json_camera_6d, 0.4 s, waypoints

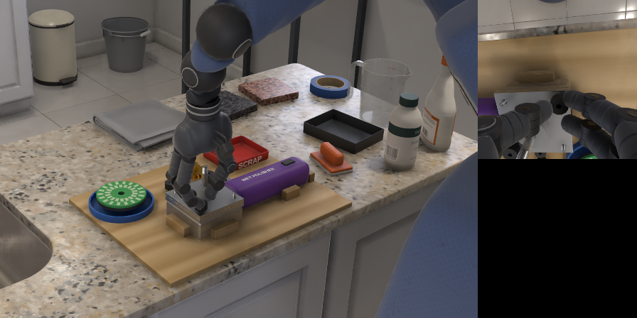R -68 62 1488, -3 81 59, -85 29 -44, 10, tips 0 -17 177, 15 16 178, -15 16 178. Base. Camera 1784, 4 -88 -47
{"arm": {"position": [-0.068, 0.062, 1.488], "rotation": [0.527, 0.514, -0.677, -0.849, 0.287, -0.443], "gripper": 0.010, "thumb": [0.000, -0.017, 0.177], "index": [0.015, 0.016, 0.178], "middle": [-0.015, 0.016, 0.178]}, "base": [0.000, 0.000, 0.000]}

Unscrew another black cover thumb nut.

{"arm": {"position": [-0.068, 0.063, 1.486], "rotation": [-0.241, 0.560, -0.793, -0.970, -0.168, 0.177], "gripper": 0.010, "thumb": [0.000, -0.017, 0.177], "index": [0.015, 0.015, 0.178], "middle": [-0.015, 0.016, 0.178]}, "base": [0.000, 0.000, 0.000]}
